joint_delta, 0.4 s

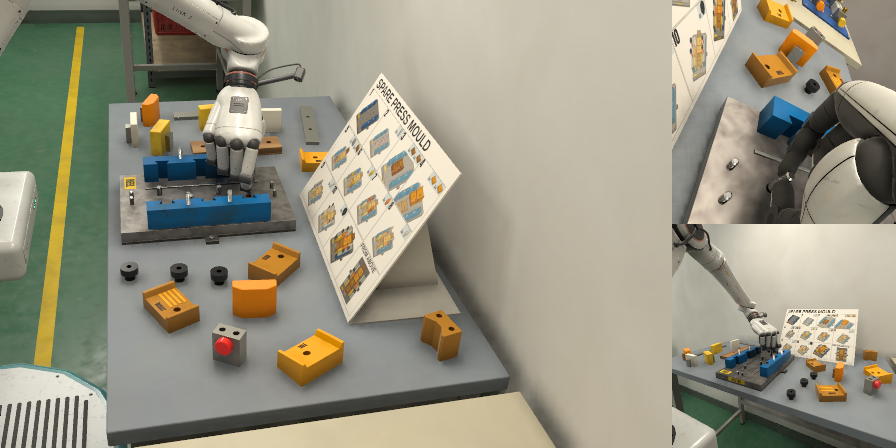R joints -15 30 94 -66 99 103, 597 -4 43, -2 -8 -100, -25 -96 8, 0, tips 24 52 154, 26 77 156, 9 64 89, -14 61 79, -31 59 72. Torso joints 468. Base. Camera 409 -1281 750, 24 82 -52, 97 -25 6

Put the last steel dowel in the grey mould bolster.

R501500502499499501500t501506497i501494497m500499501r500500500l501499501 B500500500
